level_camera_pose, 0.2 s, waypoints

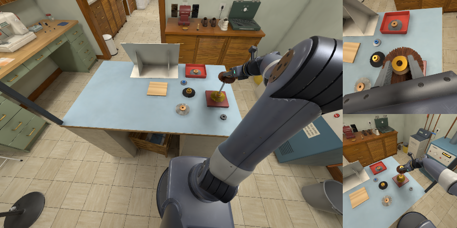R 333 420 565, -23 71 67, 95 2 32, 38. Base. Head 4 56. Camera 1492, 0 83 56, 100 0 0
R583605391477571567595502532038 B500500500 E500500

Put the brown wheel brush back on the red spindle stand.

R583607391477571567595502532028 E500499
